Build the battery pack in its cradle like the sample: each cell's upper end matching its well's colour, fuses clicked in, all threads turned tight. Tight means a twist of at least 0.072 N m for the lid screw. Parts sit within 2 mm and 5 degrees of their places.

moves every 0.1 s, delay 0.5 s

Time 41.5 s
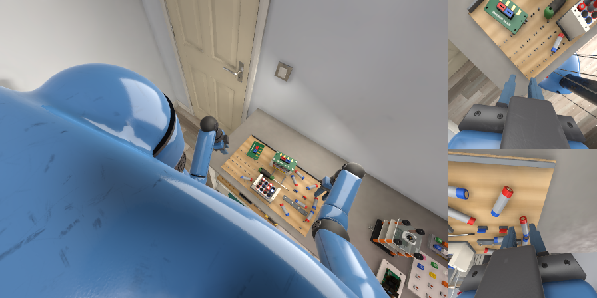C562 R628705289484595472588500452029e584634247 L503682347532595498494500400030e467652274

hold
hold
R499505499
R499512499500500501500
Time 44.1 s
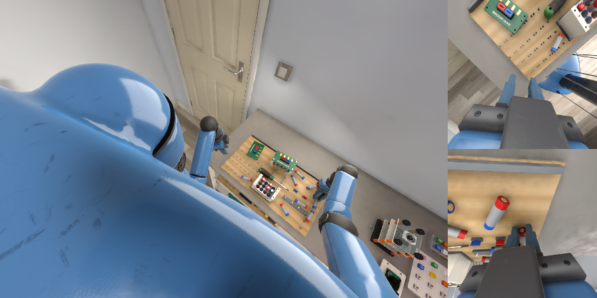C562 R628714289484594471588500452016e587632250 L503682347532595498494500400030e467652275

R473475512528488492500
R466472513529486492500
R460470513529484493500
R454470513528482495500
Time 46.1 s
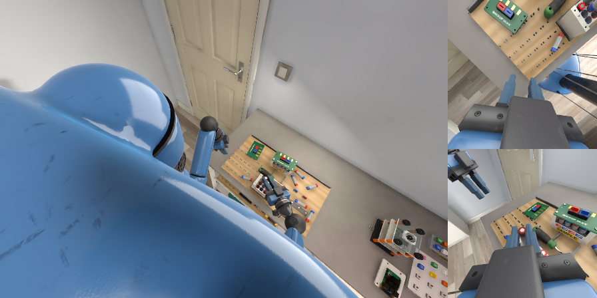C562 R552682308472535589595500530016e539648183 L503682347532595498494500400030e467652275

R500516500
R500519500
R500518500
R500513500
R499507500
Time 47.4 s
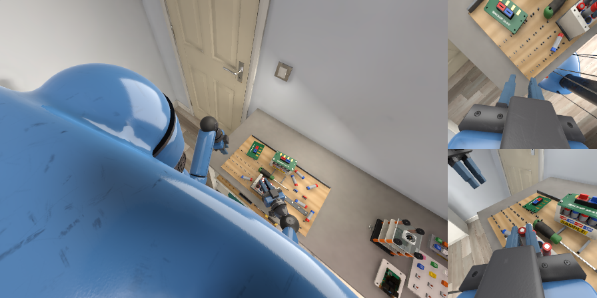C562 R551692309471534590595500531016e540648185 L503682347532595498494500400030e467652275

R500509500500500500510
R500504500500500500508
R500501500500499500500
hold
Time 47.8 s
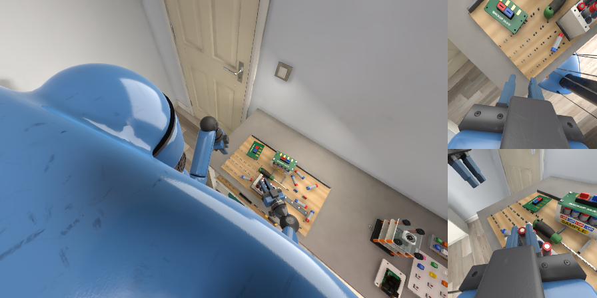C562 R551694309471534589595500531016e540649185 L503682347532595498494500400030e467652275

hold
hold
hold
hold
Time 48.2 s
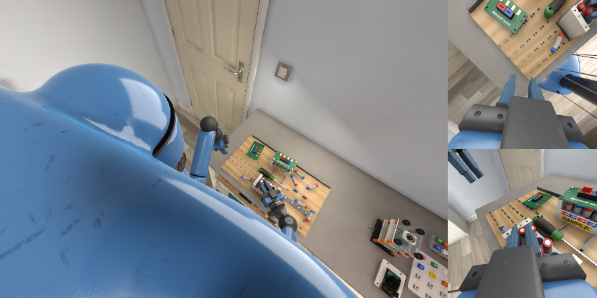C562 R551697309471534589595500531016e540649186 L503682347532595498494500400030e467652275

hold
hold
R502493498499501501500
R506485497498501501505
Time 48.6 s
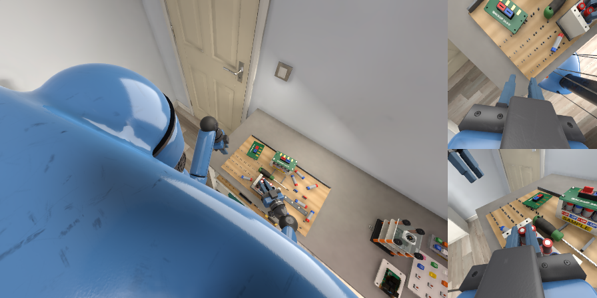C562 R551697309470534589595500532021e540649187 L503682347532595498494500400030e467652275

R515483493495502501500
R525484489490504502500
R536491484485506502500
R544498480481508503500
R548503478477510504500
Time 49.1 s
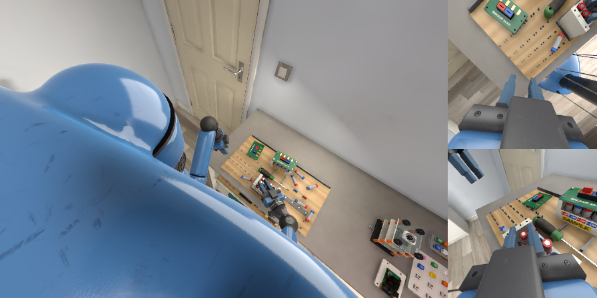C562 R551696308471535589595501531024e540649186 L503682347532595498494500400030e467652275

R550507476474512504500
R549510475472514504500
R547512476471515504500
R543513477472516504500
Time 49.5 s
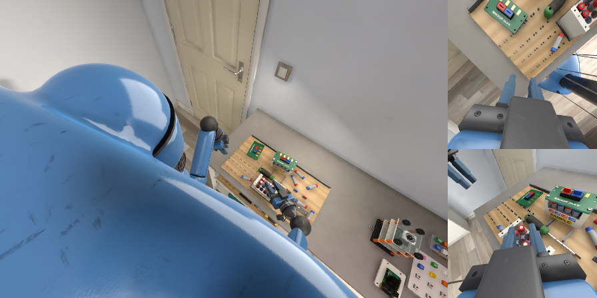C562 R562690304475546585597507525029e536648187 L503682347532595498494500400030e467652275

R539513478472517505500
R536514479472517505500
R534514480472517505500
R530513481472516506500
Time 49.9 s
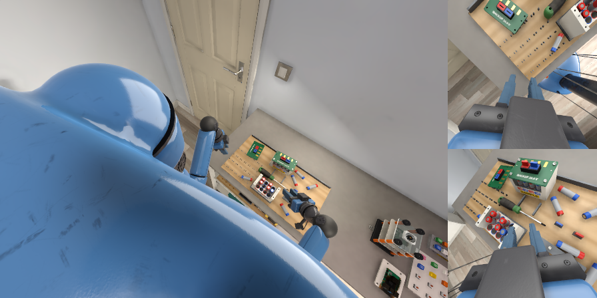C562 R583692293484574566598519503029e538650196 L503682347532595498494500400030e467652275

R527512482472516506500
R523511484473515506500
R519509486476513506500
R514506489480510505500
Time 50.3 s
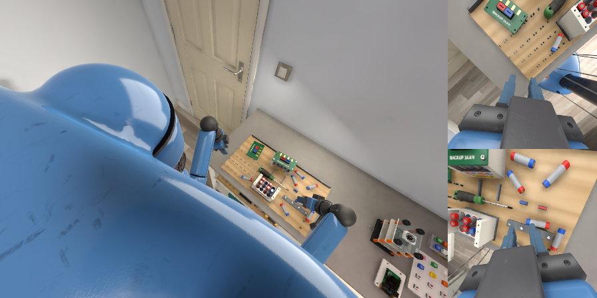C562 R601698283490594533593521469029e549652208 L503682347532595498494500400030e467652275

R510504491485507504500
R505502495492503502500
hold
hold
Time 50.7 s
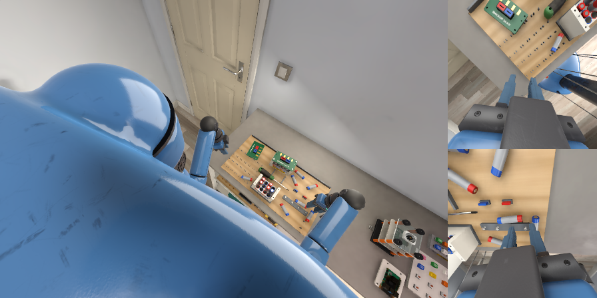C562 R613704275484599495580510441029e564649222 L503682347532595498494500400030e467652275

hold
R499505500
R500511500
R500516501
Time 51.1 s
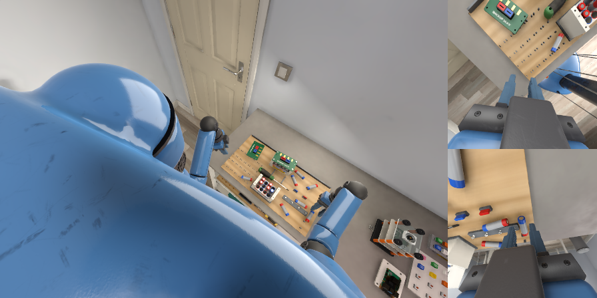C562 R617706271476594475573500431029e573645230 L503682347532595498494500400030e467652275

R500517501
R500513500
R500508500
hold
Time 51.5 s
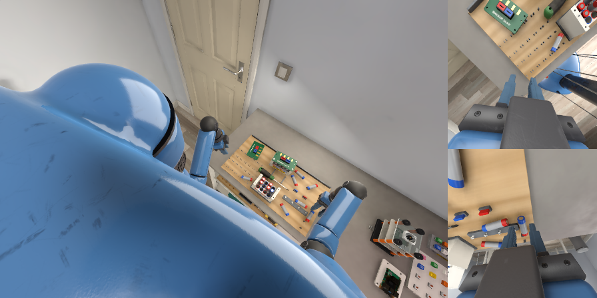C562 R617707271477594475573500432029e573645231 L503682347532595498494500400030e467652275

R500501500
R500500500500500500470
hold
hold
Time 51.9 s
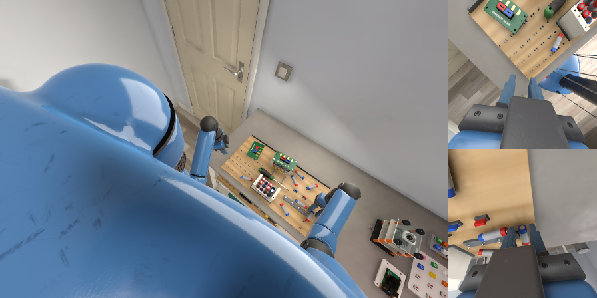C562 R617714271477594475573500432029e574645231 L503682347532595498494500400030e467652275

hold
hold
hold
hold
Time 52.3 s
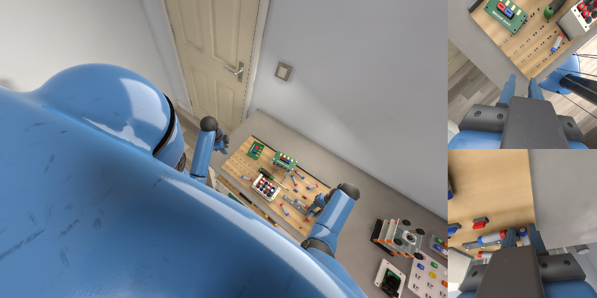C562 R617715271477594475573500432029e574645231 L503682347532595498494500400030e467652275

hold
R499492501501500497500
R497484502503500494500
R493479505507500488500
R490476509510500481500
R486474513513500476500
R482472516515500473500
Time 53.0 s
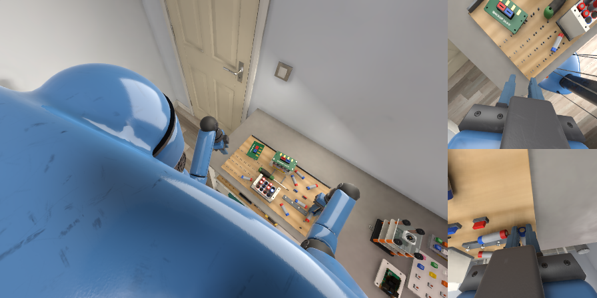C562 R617715271477594475573500432016e574645231 L503682347532595498494500400030e467652275

R477470518518499472500
R473469521520497473500
R468469524522495475500
R464470526524492478500
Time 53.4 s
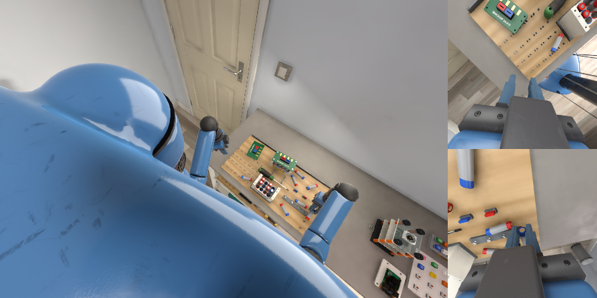C562 R615706274495599485572493431016e563649224 L503682347532595498494500400030e466652275

R459474528525489481500
R456478530526486483500
R452484531526483487500
R449491531525481491500
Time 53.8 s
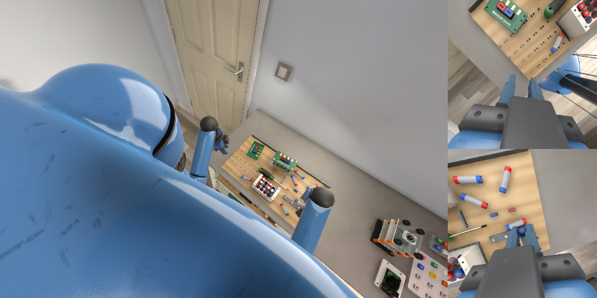C562 R605693281536593510568482429016e548652205 L503682347532595498494500400030e467652275

R450499529522481494500
R453506525519481497500
R463509519513484499500
R474509512508489500500
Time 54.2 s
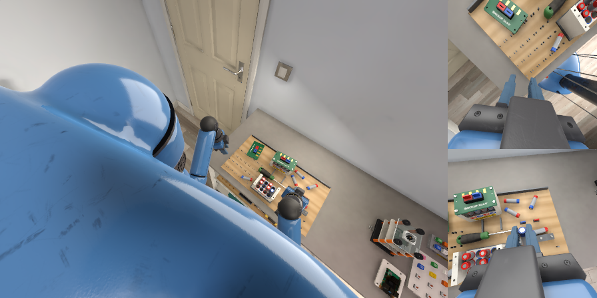C562 R588681294556568548573486434016e547649186 L503682347532595498494500400030e467652275

R486506506504494500500
hold
hold
hold
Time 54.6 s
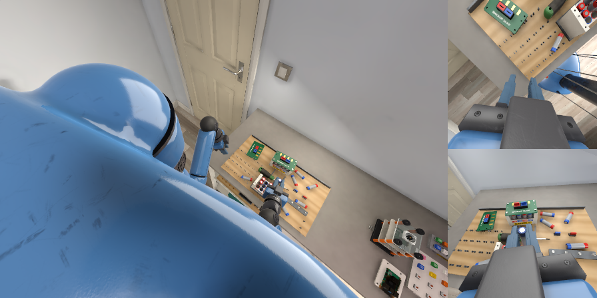C562 R566679306544541580588497453016e553647180 L503682347532595498494500400030e467652275

R500508501
R500516501
R500520500
R500519500500500501500
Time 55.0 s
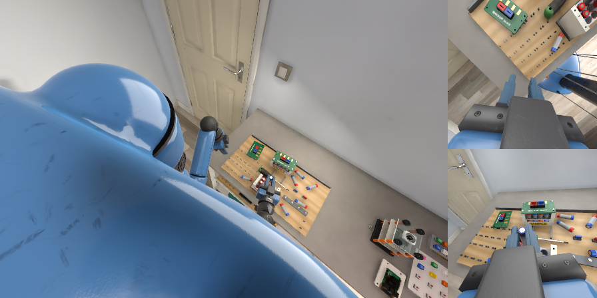C562 R559682309535534587593500462016e554647181 L503682347532595498494500400030e467652275

R499515500
R500509500
R500504500
hold
